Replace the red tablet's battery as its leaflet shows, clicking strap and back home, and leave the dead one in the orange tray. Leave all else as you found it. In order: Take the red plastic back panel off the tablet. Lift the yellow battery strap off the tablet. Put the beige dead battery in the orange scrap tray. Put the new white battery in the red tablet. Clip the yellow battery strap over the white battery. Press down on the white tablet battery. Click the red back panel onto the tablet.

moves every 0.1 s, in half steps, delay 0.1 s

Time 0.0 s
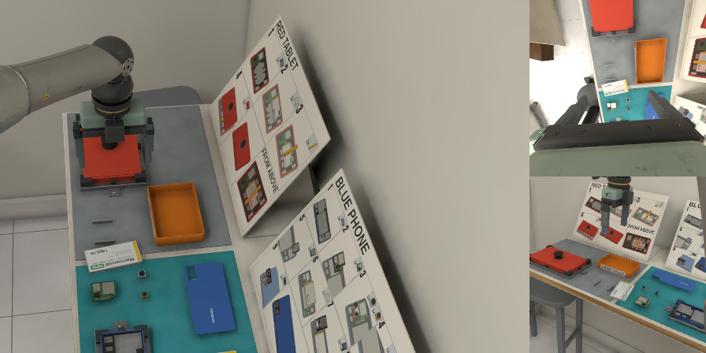C544 R449760519500600500598500520110e406681442

hold
B505500500
B516500500
B525500500
B524500500
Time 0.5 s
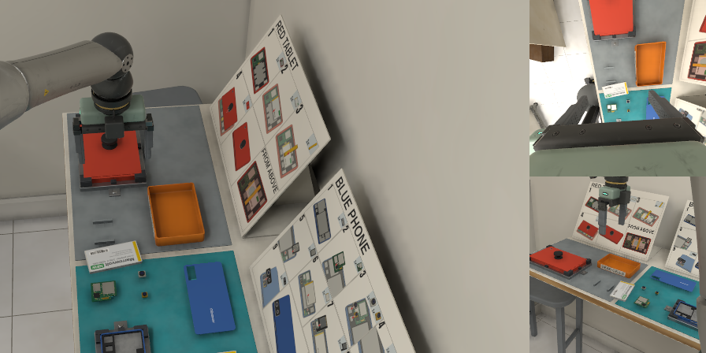C544 R448760525500600500598500520110e405681448

B513500500
hold
hold
hold
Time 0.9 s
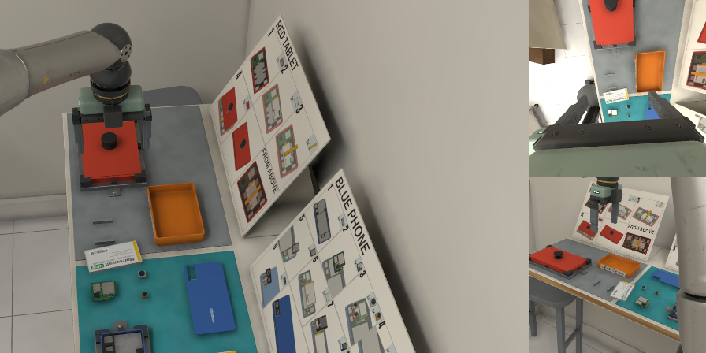C544 R447760528500600500598500520110e404681451

hold
hold
R495514522502506501460
R490530547506512502460
R484544571508522500462
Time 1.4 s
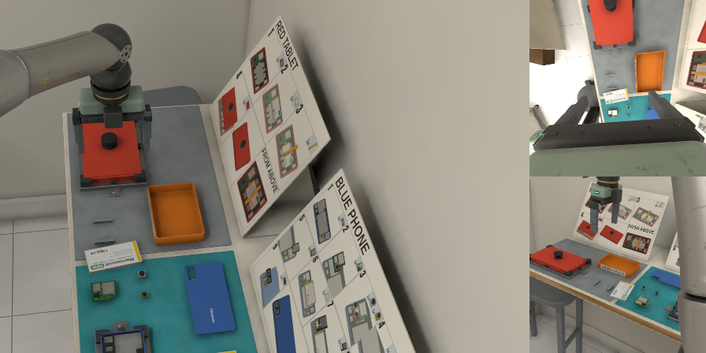C544 R447762531499600501599500517083e405683454

R483550583513532500500
R481558595516540501500
R482560599519544500500
R479560600520546496500
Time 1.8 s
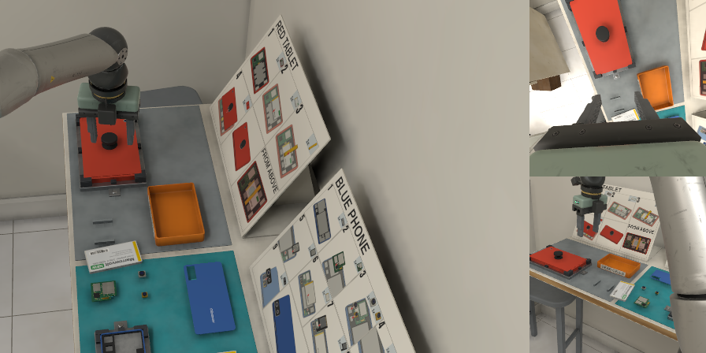C544 R443774550501599511600500491060e405691467

R479560600520546496500
R483558595516540495500
R486552584514532496500
R485540567509522497500
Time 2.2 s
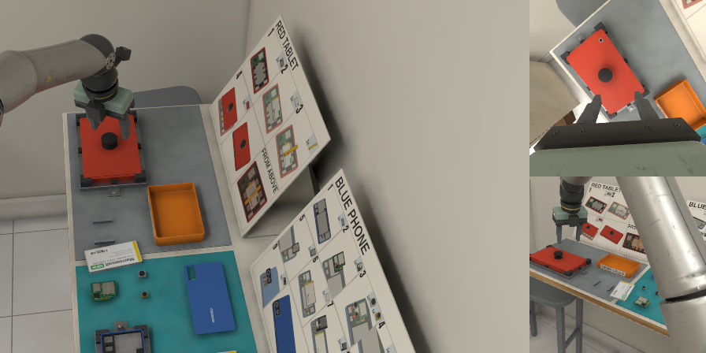C544 R439787571509597521592500461060e401703480

R491530550508514496500
R496516526505508497500
hold
hold
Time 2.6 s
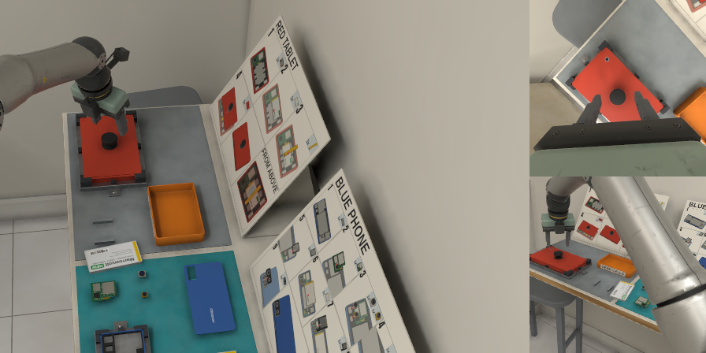C544 R438792580513596524588500452060e399708485

R500500500
R500504500
R498516499
R499530497
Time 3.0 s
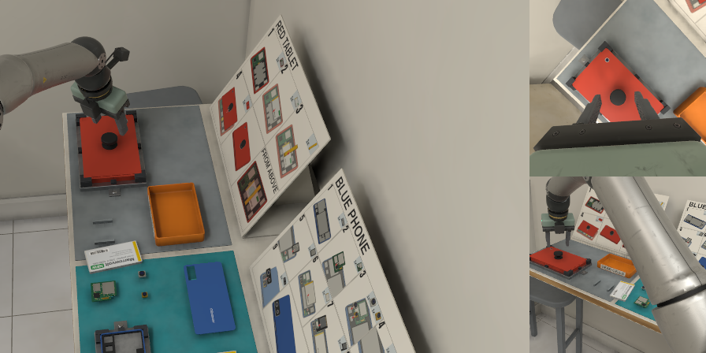C544 R438793579513596524588500452060e399708485

R499538497
R498540499
R498534499
R500526500
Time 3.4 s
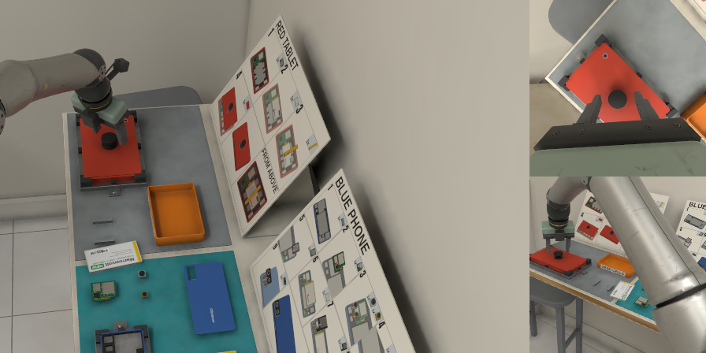C544 R437801579513596524588500452060e399710487

R500514500
R500504500
hold
R500498500500500500460
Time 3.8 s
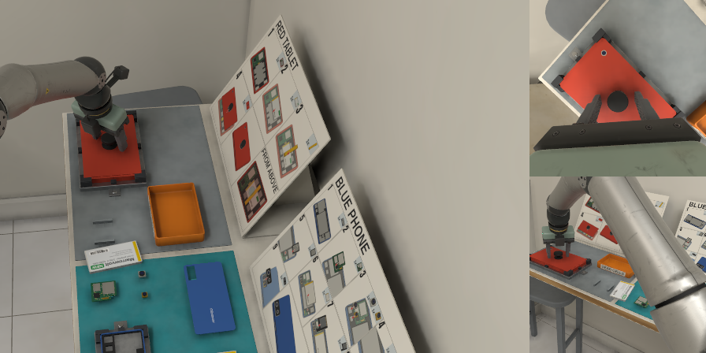C544 R437803579513596524588500452060e400711487

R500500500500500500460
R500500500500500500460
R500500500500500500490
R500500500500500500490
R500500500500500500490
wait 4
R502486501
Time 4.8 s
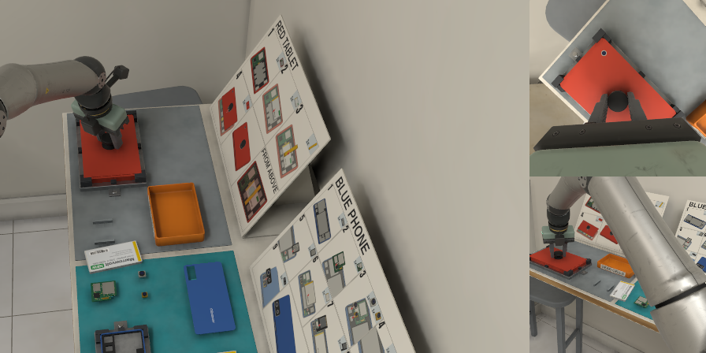C544 R437803579513596524588500452034e400711487

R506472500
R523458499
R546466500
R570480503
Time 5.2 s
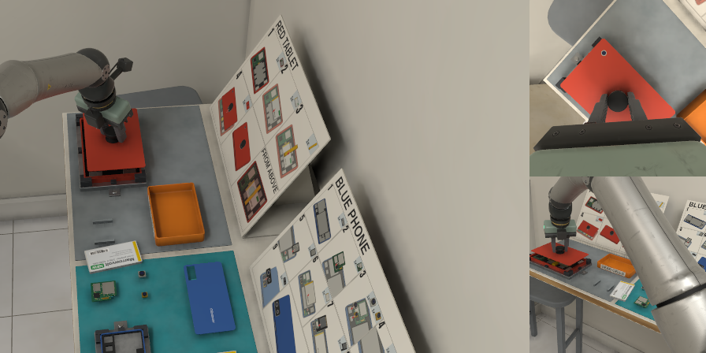C544 R443796579513596524588500452036e402710486

R587492502
R598500501
R598502501500500500490
R594512502500500500490
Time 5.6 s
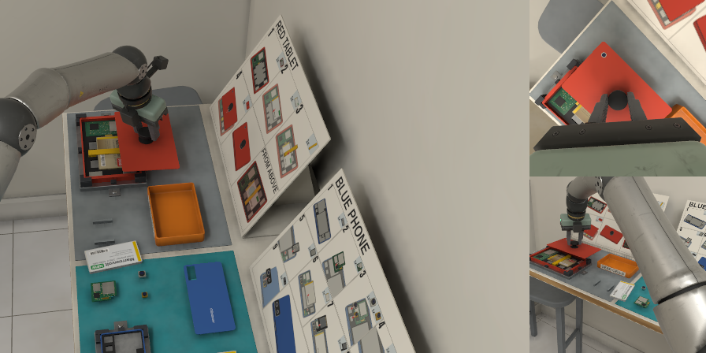C544 R463796579513596524588500452034e414718487

R583524503502500501490
R552542502
R521556500501500498500
R504550501
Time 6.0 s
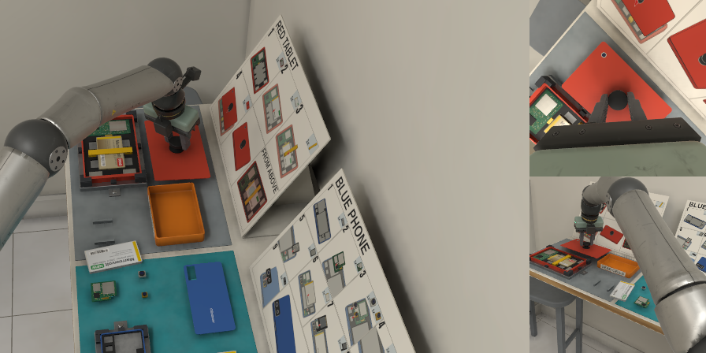C544 R475804579513596524588500452034e422728489

R500536500500500500518
R501520498
hold
R500498500
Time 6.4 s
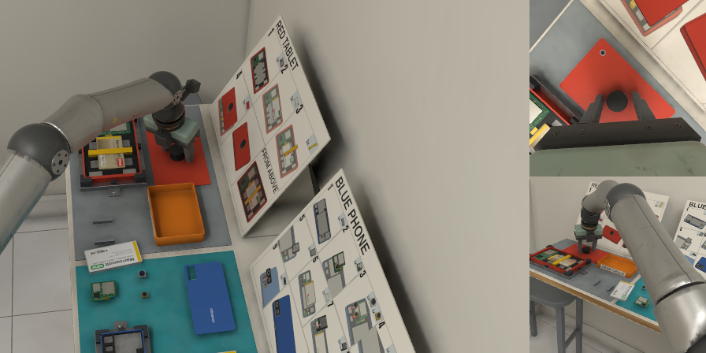C544 R475810579513596524588500452052e422730490

hold
hold
R496470499500502500500
R488444498497508501500
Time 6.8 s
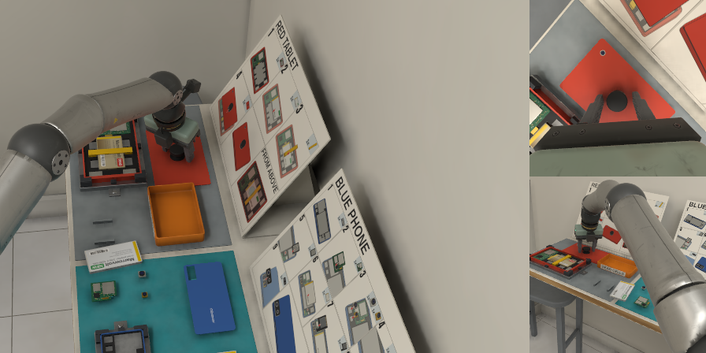C544 R475807579513596524587500451052e422729489

R458444493492528504500
R428462488487548508476
R412478485485560514500
R413494483485566516500
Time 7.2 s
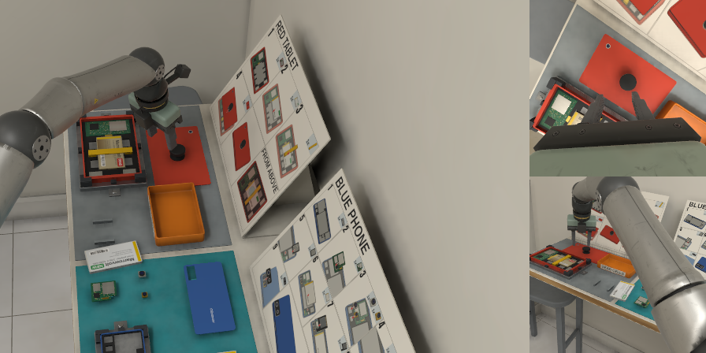C544 R461797577513598513568501427028e412724491

R408502486486568519500
R405504487490564518500
R420508488493550515500
R438514491495534511500
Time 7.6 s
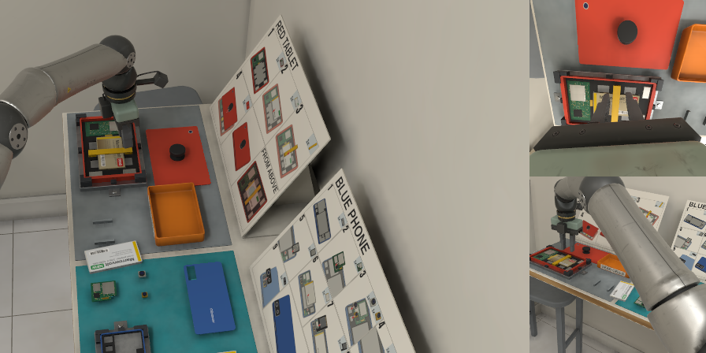C544 R442798574503600501528500404028e403722493

R466510496498518508500
hold
hold
hold
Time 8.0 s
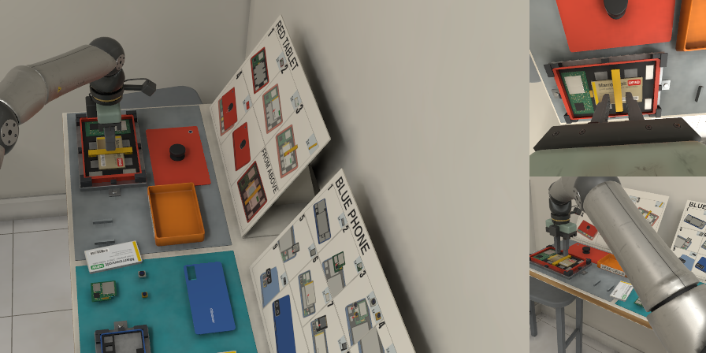C544 R438800574500600500520500402028e402721493

R500516500
R500528500
R499530502
R499524502
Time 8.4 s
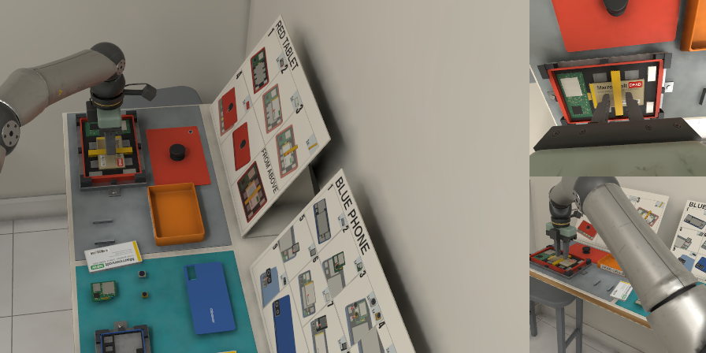C544 R438804574500600500520500402028e402723494

R500514500
hold
hold
R500500500500500500472
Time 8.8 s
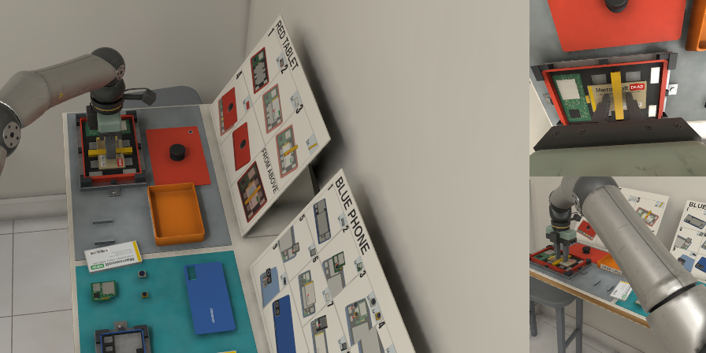C544 R438806574500600500520500402028e402724494

hold
hold
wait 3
R502484501500498500500
R506468500500492500500
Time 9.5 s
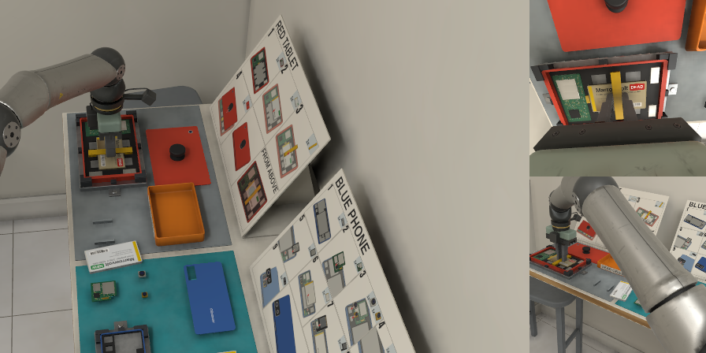C544 R438805574500600500521500402015e402724494

R523456494500468500500
R537466489500446500500
R546478487500434500500
R546490487500430500500
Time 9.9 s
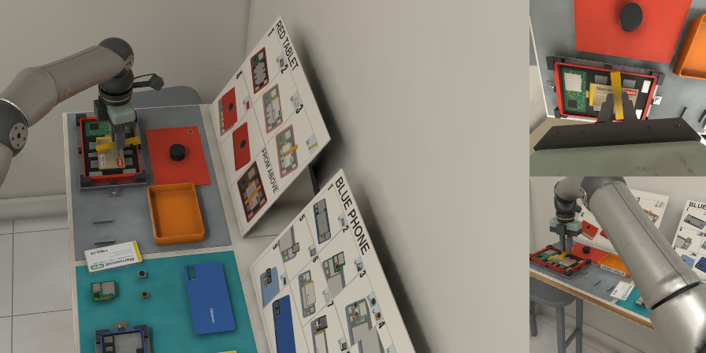C544 R445797572500600500553500416015e407721491

R545500489498428499500
R543502488500430500500
R542500488500430500500
R543500488501430498500
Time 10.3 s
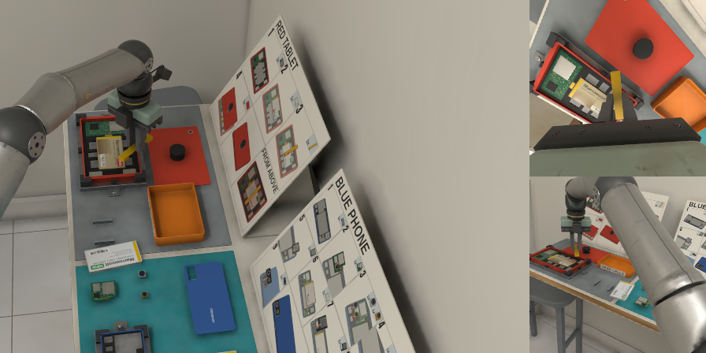C544 R455797569500600500589500455015e415723490

R545504489501430498500
R545512489500430500500
R537532490500434500500
R527548494500444500500
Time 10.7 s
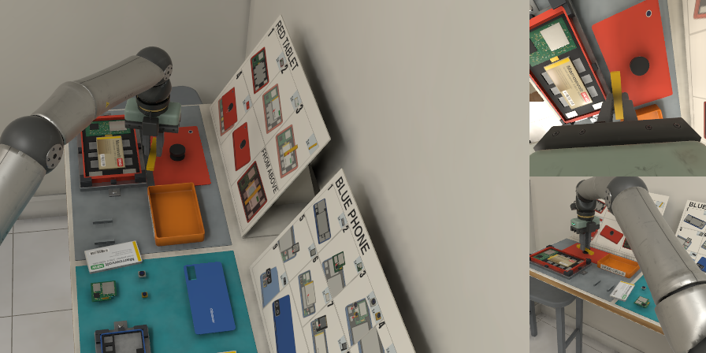C544 R464801567500600500600500506015e422726488

R514546496500468500500
R504536499500490500500
R500520500
R500510500500500500513
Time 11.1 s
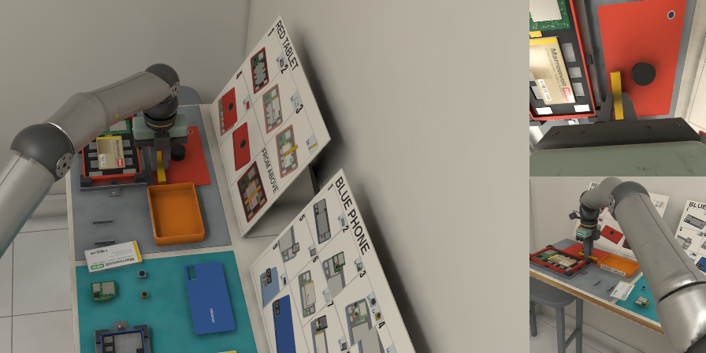C544 R466809566500600500598500521015e424729489

hold
hold
hold
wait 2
R498476499
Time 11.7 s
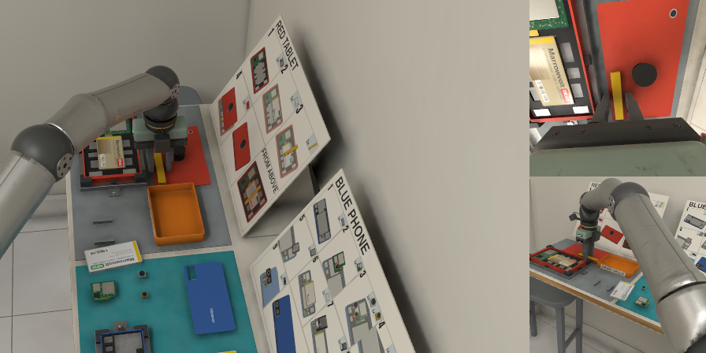C544 R466809566500600500598500521028e424729489

R492454500500500500536
R464454501
R432468502
R411482502
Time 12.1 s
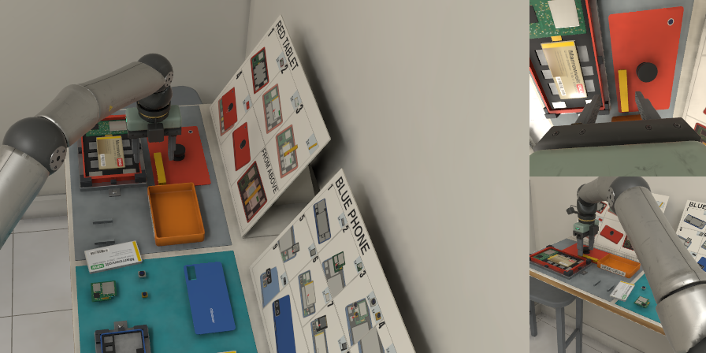C544 R460801567500600500598500521064e422725487

R408496499
R420516500500502500500
R439528500
R466534500
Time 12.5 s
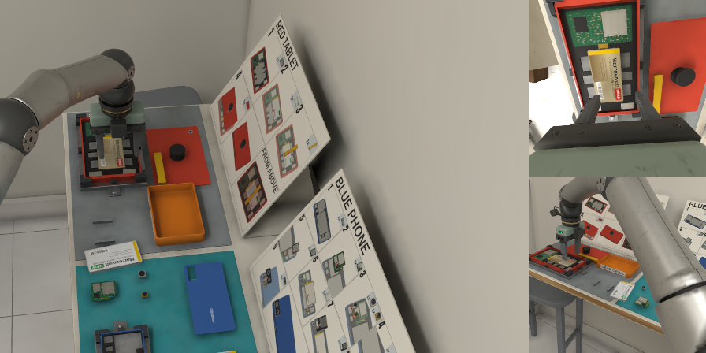C544 R441803567500600500598500520064e410715487

R489530501
R500520500
hold
hold
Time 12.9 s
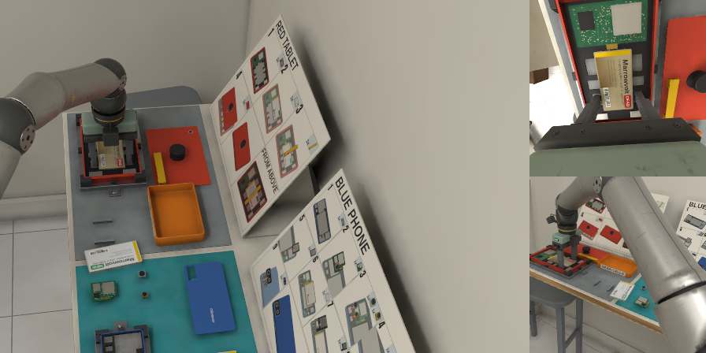C544 R439807567500600500598500520064e410716487

R500500500500500500460
R500500500500500500460
R500500500500500500460
R500500500500500500490
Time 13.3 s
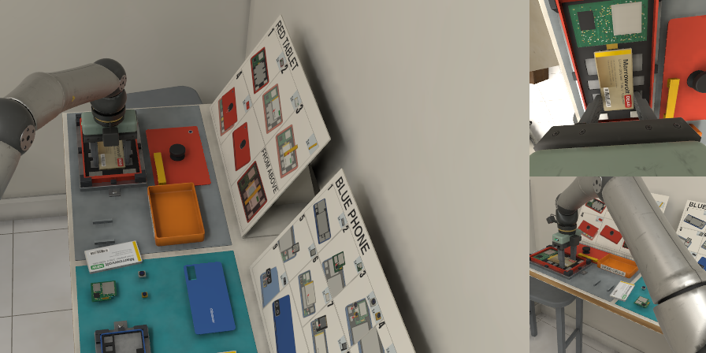C544 R439807567500600500598500520055e410716487

R500500500500500500490
R500500500500500500490
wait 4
R501480498
R504462495
R521454479
R542458459
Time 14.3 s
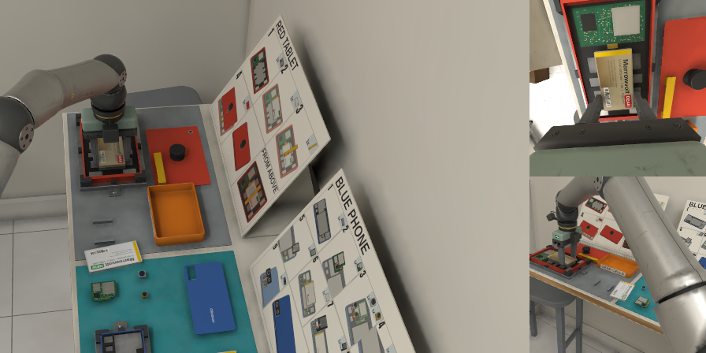C544 R439803566500600500598500520055e410714486

R558472441
R566490430
R571500428
R571500426498498499500
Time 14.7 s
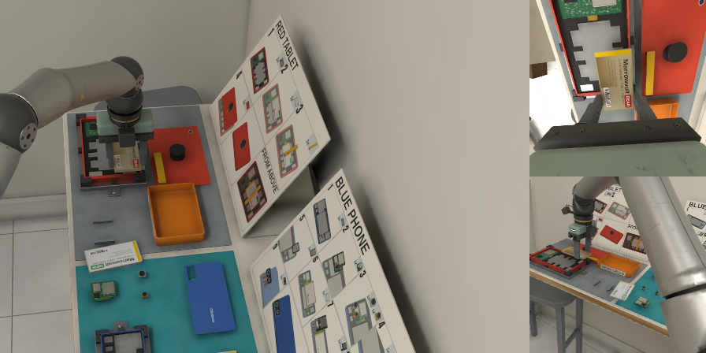C544 R453798552500600501598500520055e416704476

R571498426
R571500426
R571500428
R565502432
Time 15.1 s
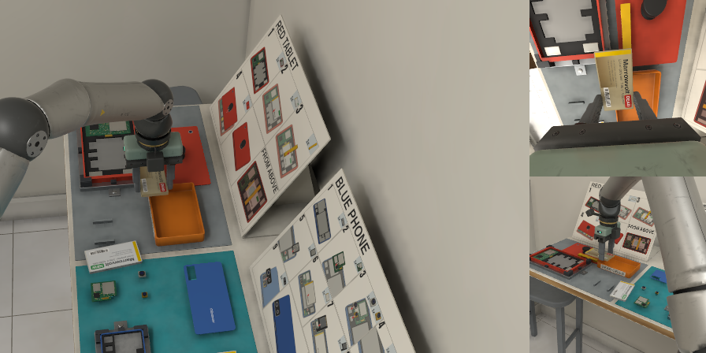C544 R468798536500600500598500521055e422700468

R551512449
R534524465
R516520482500500500500
hold
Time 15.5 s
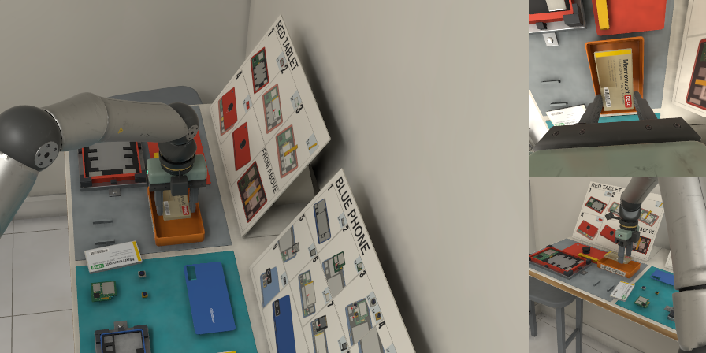C544 R478801525500600500598500521055e426700464

R500498500
hold
R500502500
R497520501
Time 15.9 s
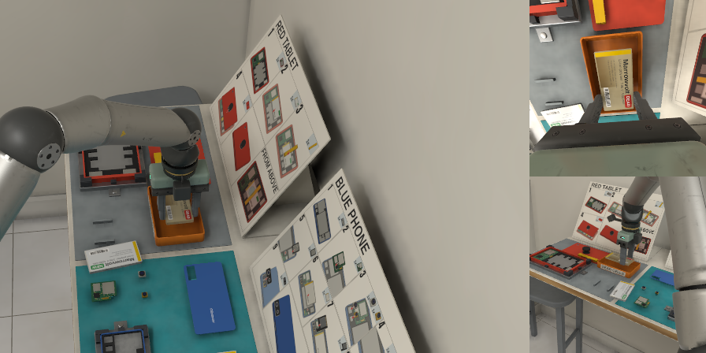C544 R478801525500600500598500521055e427700464

R497538503
R497542503
R497534501500500500510
R499518502500500500508
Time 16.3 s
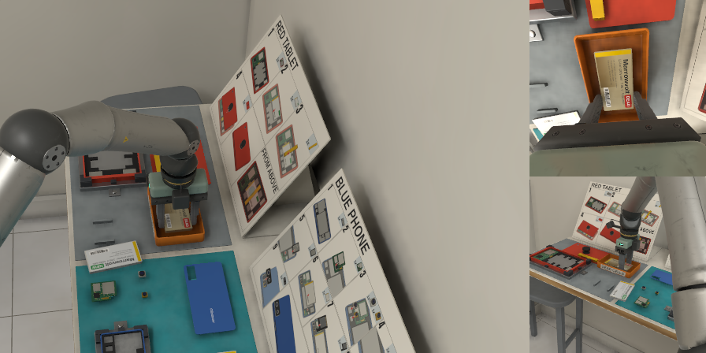C544 R478810526500600500598500521061e428703467

R500506500
hold
hold
hold
R500474500
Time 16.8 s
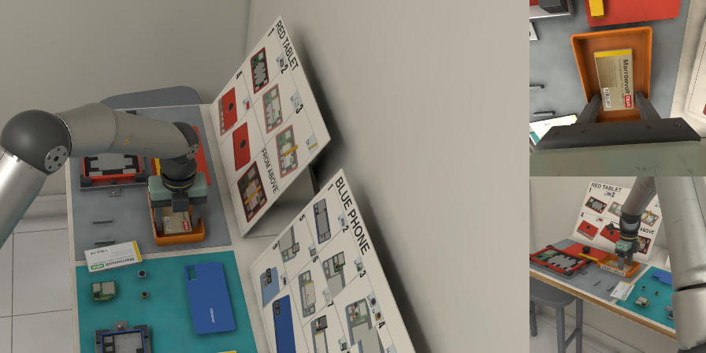C544 R478810526500600500598500521063e428703467

R498448499500504500500
R490436491502528501500
R479440481500552500500
R465462470500564500500
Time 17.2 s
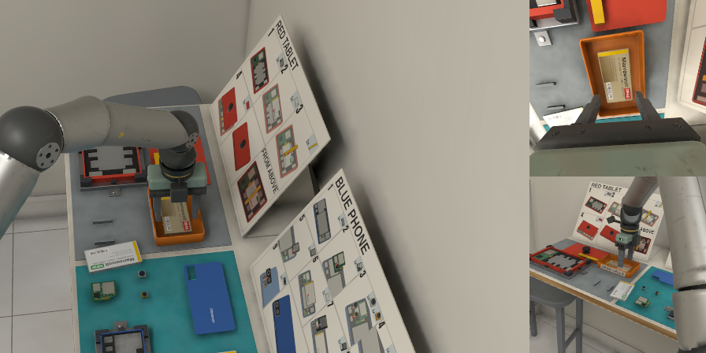C544 R476800524500600501600500506063e423697463

R457488464500566500507
R459500462500566500500
R459500464499566502500
R459500464499568502500
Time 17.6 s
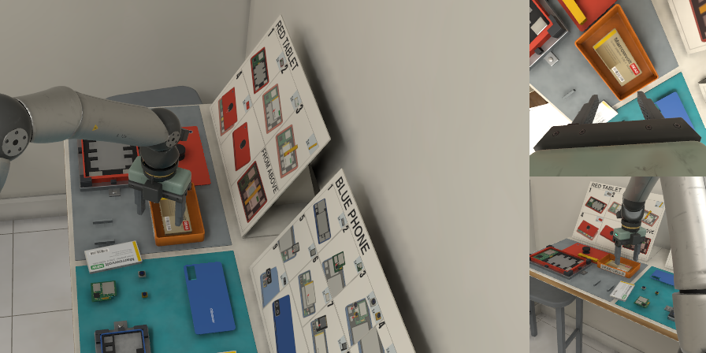C544 R467796517500600501590500457070e413689460

R459500462500568500500
R457504462498566499500
R457512464497564501500
R470530474499556502500
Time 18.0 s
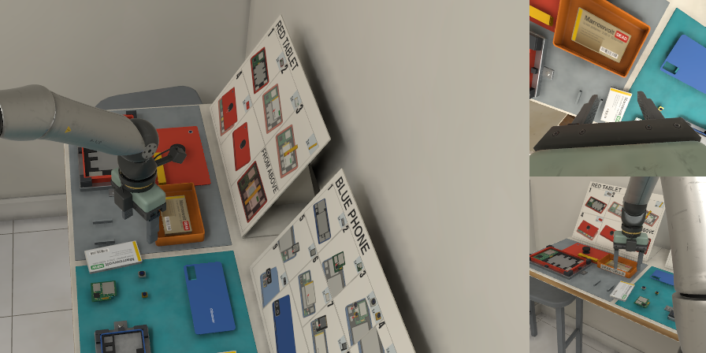C544 R458797509500600500557500418070e405685457

R485542487500544500500
R495532494500526500500
hold
R501500498
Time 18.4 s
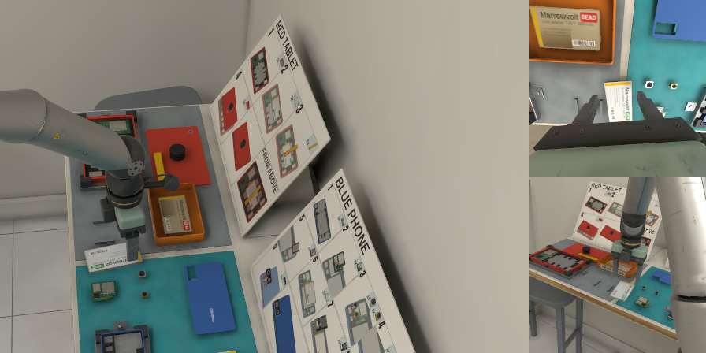C544 R455804506500600500533500405070e404686459

hold
R500502500
R500516500502500501500
R500530500
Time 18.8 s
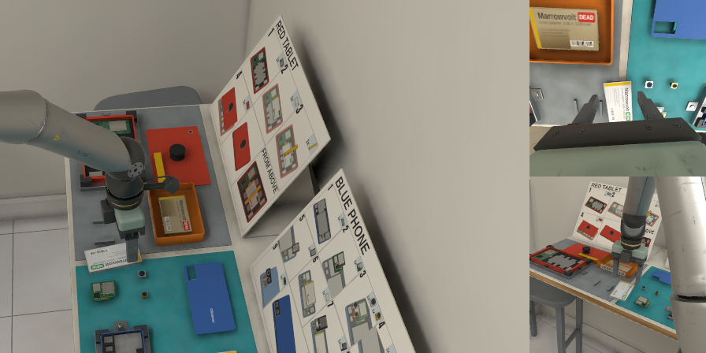C544 R455804506500600500533500406070e404686459

R502532501502500501500
R500528500
R500516500
hold
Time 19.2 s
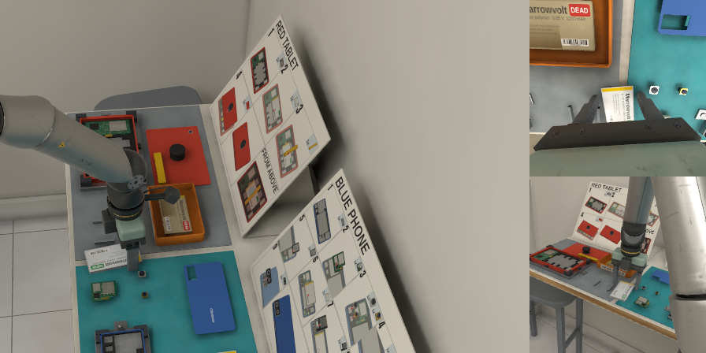C544 R455811506500600501533501406070e407688462

hold
R500500500500500500460
R500500500500500500460
R500500500500500500460
R500500500500500500490
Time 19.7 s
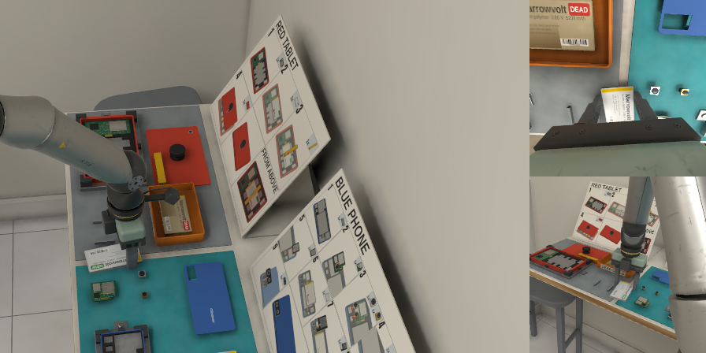C544 R455811506500600501533501406055e407688462

R500500500500500500490
R500500500500500500490
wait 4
R500478500
R499456504500496500500
R493440523500484500500
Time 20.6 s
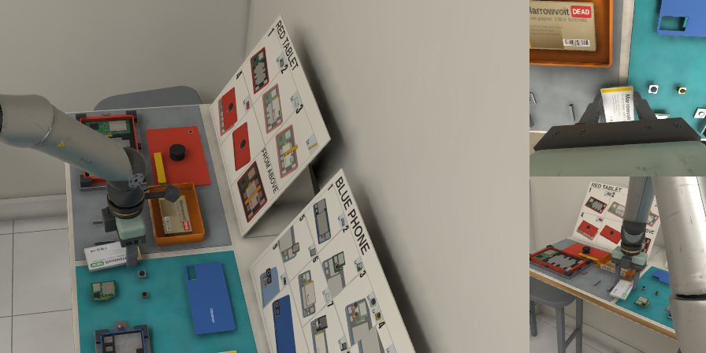C544 R455806506500600502534502406055e406687460

R488440546500472500500
R481460576500460500500
R474486597498450499500
R473500607498444499500
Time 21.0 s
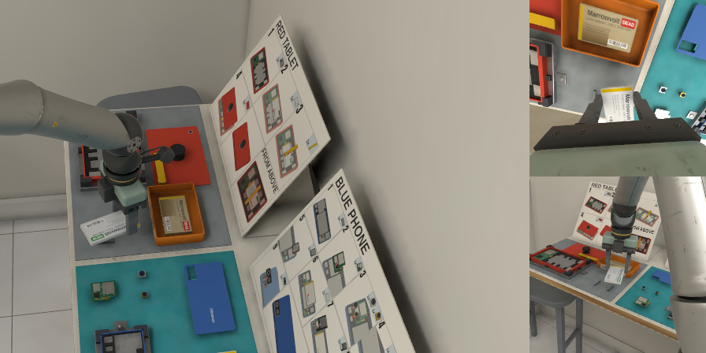C544 R451797521499600501560501420055e404688463

R472500604500440500500
R472500604502436501500
R473500607500436500500
R473500607501436498500
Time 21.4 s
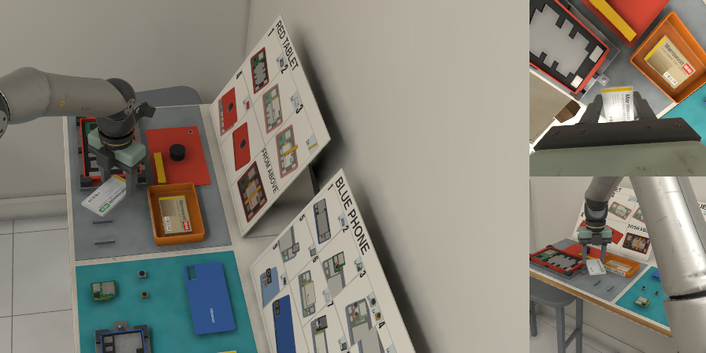C544 R446797542499600500587501451055e406695471

R472500604503438499500
R472500604502442501500
R474502605500446500500
R475510599501454498500
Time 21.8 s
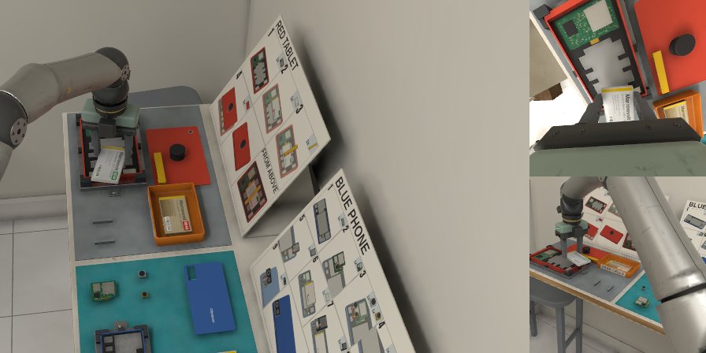C544 R439798568499600499600501501055e409714487

R478518590503464499500
R487532557503478499500
R494538525502490501500
R498522508
